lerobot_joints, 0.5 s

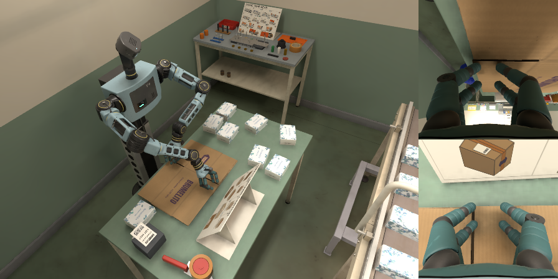R joints 84 16 -125 69 -127 39 -6, 641 -115 40, 57 0 -82, -1 -100 0, 40, tips 19 -28 131, 19 28 131, -19 28 131, -19 -28 131. L joints 65 22 -107 106 -123 37 93, 321 -101 40, 0 -58 -82, 100 -1 0, 24, tips 18 20 131, 19 -20 131, -19 -20 131, -19 19 131. Torso joints 806. Base. Camera 1190 -834 1338, -42 56 -72, 83 55 -6
{"right_j1.pos": 83.8, "right_j2.pos": 16.1, "right_j3.pos": -125.4, "right_j4.pos": 68.6, "right_j5.pos": -126.8, "right_j6.pos": 39.4, "right_j7.pos": -5.5, "right_grip.pos": 36, "right_thumb_x.pos": 18.6, "right_thumb_y.pos": -28.2, "right_thumb_z.pos": 131.1, "right_index_x.pos": 18.6, "right_index_y.pos": 27.8, "right_index_z.pos": 131.2, "right_middle_x.pos": -18.6, "right_middle_y.pos": 27.6, "right_middle_z.pos": 130.8, "right_ring_x.pos": -18.6, "right_ring_y.pos": -28.1, "right_ring_z.pos": 131.4, "left_j1.pos": 65.1, "left_j2.pos": 21.9, "left_j3.pos": -107.4, "left_j4.pos": 105.8, "left_j5.pos": -123.1, "left_j6.pos": 37.4, "left_j7.pos": 93.3, "left_grip.pos": 21, "left_thumb_x.pos": 18.4, "left_thumb_y.pos": 19.9, "left_thumb_z.pos": 130.9, "left_index_x.pos": 18.6, "left_index_y.pos": -19.8, "left_index_z.pos": 131.2, "left_middle_x.pos": -18.6, "left_middle_y.pos": -19.8, "left_middle_z.pos": 131.2, "left_ring_x.pos": -18.6, "left_ring_y.pos": 19.5, "left_ring_z.pos": 131.1, "t1.pos": 806.5, "forward.pos": 0.0, "left.pos": 0.0, "turn_left.pos": 0.0}

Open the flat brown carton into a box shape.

{"right_j1.pos": 82.1, "right_j2.pos": 15.1, "right_j3.pos": -125.5, "right_j4.pos": 65.8, "right_j5.pos": -126.5, "right_j6.pos": 38.1, "right_j7.pos": -6.3, "right_grip.pos": 35, "right_thumb_x.pos": 18.6, "right_thumb_y.pos": -28.1, "right_thumb_z.pos": 131.5, "right_index_x.pos": 18.6, "right_index_y.pos": 27.6, "right_index_z.pos": 131.4, "right_middle_x.pos": -18.6, "right_middle_y.pos": 27.6, "right_middle_z.pos": 131.4, "right_ring_x.pos": -18.6, "right_ring_y.pos": -28.4, "right_ring_z.pos": 131.4, "left_j1.pos": 64.2, "left_j2.pos": 21.3, "left_j3.pos": -107.7, "left_j4.pos": 103.8, "left_j5.pos": -122.8, "left_j6.pos": 36.6, "left_j7.pos": 92.2, "left_grip.pos": 22, "left_thumb_x.pos": 19.1, "left_thumb_y.pos": 19.3, "left_thumb_z.pos": 130.9, "left_index_x.pos": 18.6, "left_index_y.pos": -20.1, "left_index_z.pos": 131.3, "left_middle_x.pos": -18.6, "left_middle_y.pos": -20.1, "left_middle_z.pos": 131.3, "left_ring_x.pos": -18.6, "left_ring_y.pos": 19.8, "left_ring_z.pos": 131.2, "t1.pos": 805.2, "forward.pos": 0.0, "left.pos": 0.1, "turn_left.pos": 0.0}
